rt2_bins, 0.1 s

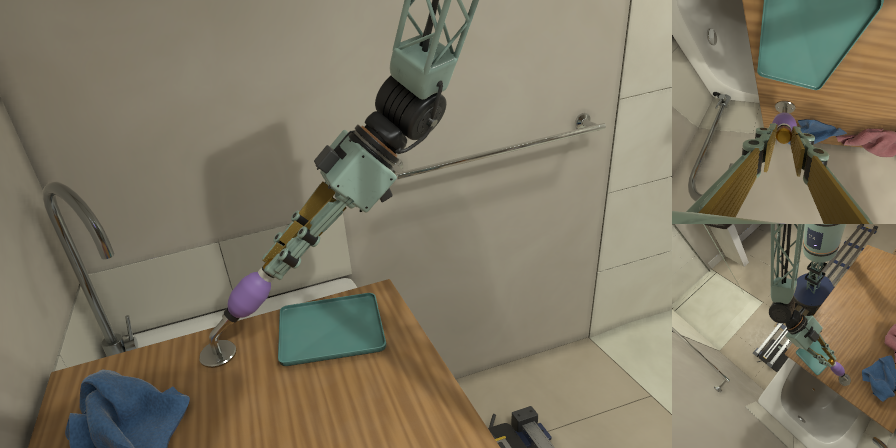R 822 524 164, 0 76 -65, -100 3 2, 26. Base. Camera 46 563 638, 86 -16 -48, -26 -96 -14

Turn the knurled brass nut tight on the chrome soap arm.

0 128 128 128 127 153 109 255 128 128 128
